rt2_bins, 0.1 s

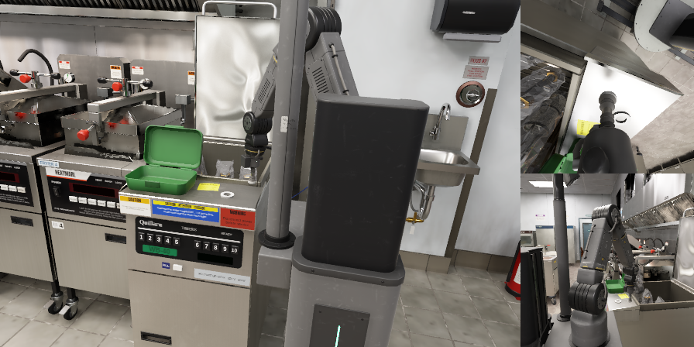R 297 291 38, 2 5 -100, -79 -62 -4, 0. Camera -792 66 466, 93 17 -34, 20 -98 5

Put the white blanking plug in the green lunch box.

0 124 142 137 140 123 128 255
